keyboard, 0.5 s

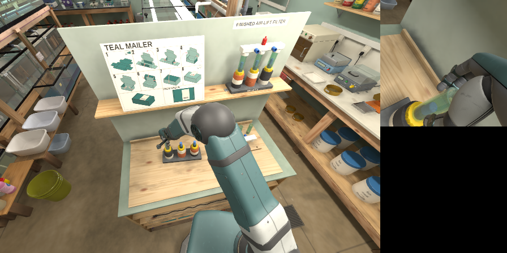R -144 737 508, 0 100 0, -54 0 84, 42, tips 15 17 124, 21 74 126, 4 73 125. Base. Head 14 49. Camera 1808, 0 76 65, 100 0 0

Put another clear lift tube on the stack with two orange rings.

> r13 thumb 0 2 0
